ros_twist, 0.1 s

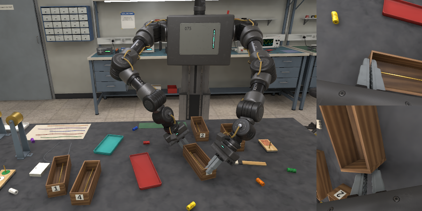R 513 -62 23, -7 54 -84, 32 -78 -53, 11. L 700 16 46, 25 -62 -74, -93 -37 0, 3. Base. Camera 1492 -102 635, -92 -9 -37, -9 100 -2

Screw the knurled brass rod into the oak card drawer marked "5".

right_twist: {linear: {x: 0.000, y: 0.001, z: 0.001}, angular: {x: -0.08, y: -0.03, z: 0.01}}
right_gripper: {position: 0.021}
left_twist: {linear: {x: 0.000, y: 0.000, z: 0.000}, angular: {x: 0.00, y: 0.00, z: 0.00}}
left_gripper: {position: 0.000}
cmd_vel: {linear: {x: 0.000, y: 0.000}, angular: {z: 0.00}}
